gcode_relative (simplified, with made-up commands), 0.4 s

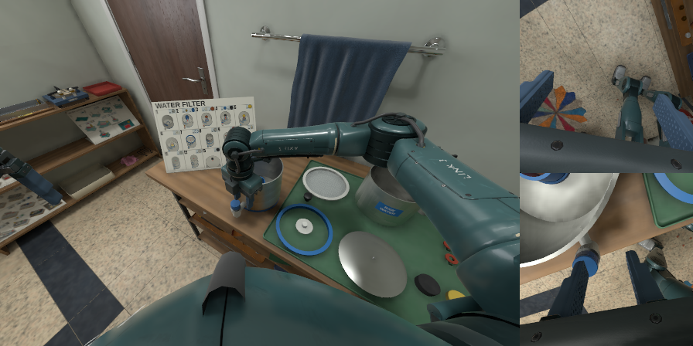R 439 -7 125, 1 1 -100, -75 -66 -1, 43. L 351 399 304, 1 0 -100, 18 -98 0, 110. Base. Head -8 45. Camera 110 -11 564, 70 -10 -70, -14 -99 0

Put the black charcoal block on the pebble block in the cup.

T1 G91 G1 X-37.1 Y-96.1 Z-7.7 A1.1 B1.1 C-0.5 S67.8
